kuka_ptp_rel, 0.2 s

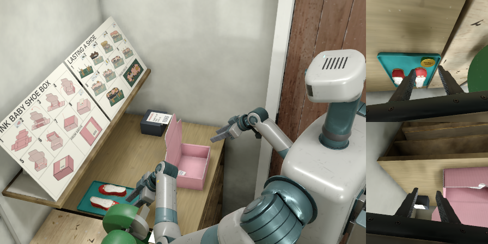R joints 8 14 10 108 27 -73 -15, 659 -348 986, 71 15 -68, -20 98 0, 50. L joints 37 11 -52 81 -6 -94 84, 715 169 928, 50 42 -75, -64 77 1, 62. Torso joints 926. Base. Camera -138 740 2159, 53 -57 -63, -75 -66 -4

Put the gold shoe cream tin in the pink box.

L: PTP_REL {A1 0.04, A2 -0.88, A3 0.06, A4 -2.26, A5 -0.45, A6 1.60, A7 0.51}
